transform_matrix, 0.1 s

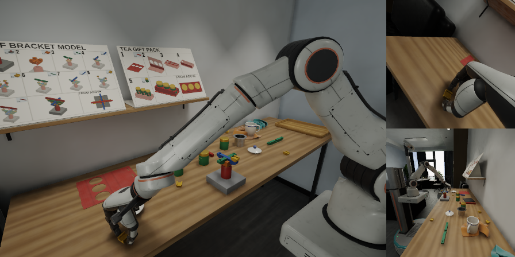R 467 570 21, 0 2 -100, 91 42 1, 19, tips 22 38 176, 22 95 178, 9 62 105, -14 57 94, -30 56 84. Base. Camera -29 634 536, 78 -52 -34, -56 -83 -1
matrix: -0.424 0.906 0.003 0.467 0.906 0.424 0.017 0.570 0.014 0.010 -1.000 0.021; gripper: 0.019; thumb: 0.022 0.038 0.176; index: 0.022 0.095 0.178; middle: 0.009 0.062 0.105; ring: -0.014 0.057 0.094; little: -0.030 0.056 0.084
base: 0.000 0.000 0.000

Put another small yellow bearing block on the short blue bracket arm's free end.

matrix: -0.424 0.906 0.005 0.467 0.906 0.424 0.017 0.570 0.013 0.011 -1.000 0.021; gripper: 0.014; thumb: 0.022 0.041 0.176; index: 0.022 0.090 0.178; little: -0.030 0.055 0.084
